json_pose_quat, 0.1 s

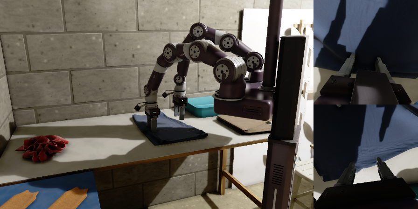R 424 -72 866, 1 0 -100, 79 -61 1, 62. L 527 66 818, -1 0 -100, -79 62 0, 62. Base. Camera -250 1231 1342, 52 -81 -27, -85 -53 -2
{"right": {"position": [0.424, -0.072, 0.866], "rotation": [0.003, 0.897, 0.442, 0.006], "gripper": 0.062}, "left": {"position": [0.527, 0.066, 0.818], "rotation": [0.003, 0.437, -0.900, -0.001], "gripper": 0.062}, "base": [0.000, 0.000, 0.000]}

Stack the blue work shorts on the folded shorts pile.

{"right": {"position": [0.425, -0.072, 0.866]}, "left": {"position": [0.530, 0.071, 0.817], "rotation": [0.002, 0.437, -0.899, -0.001]}}
